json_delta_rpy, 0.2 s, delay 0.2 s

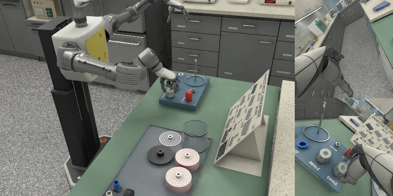R 532 -6 84, -1 2 -100, 100 5 -1, 27, tips 14 20 134, 17 79 136, 7 49 68, -11 46 60. L 444 540 275, -1 0 -100, -93 -36 1, 104, tips 9 10 133, 25 -112 135, 7 -113 135, -11 -113 131. Base. Camera 888 -1304 954, -29 77 -56, 95 31 -7

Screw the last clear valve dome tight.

{"right": {"position": {"x": -0.2, "y": 0.0, "z": -0.2}, "rotation": {"roll": -0.1, "pitch": 0.2, "yaw": -2.3}, "grip": 0.12, "thumb": {"thumb_x": 0.9, "thumb_y": -0.4, "thumb_z": -0.8}}, "left": {"position": {"x": 0.1, "y": 0.4, "z": -0.2}}}
